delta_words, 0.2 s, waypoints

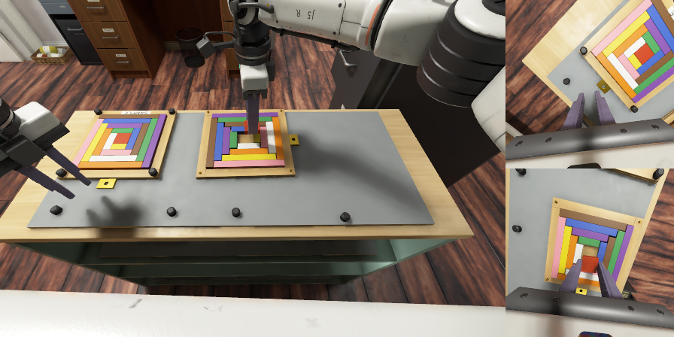R -2 383 412, 0 100 0, -10 0 99, 37. L -369 388 229, -1 100 3, 55 -2 84, 26. Base. Head 2 55. Camera 459, 0 82 58, 100 0 0

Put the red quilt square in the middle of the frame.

R left 16 down 14 near 4 tipaway 1 cw 3 close 10 L left 41 down 7 near 19 ccw 6 tipleft 2 B500500500
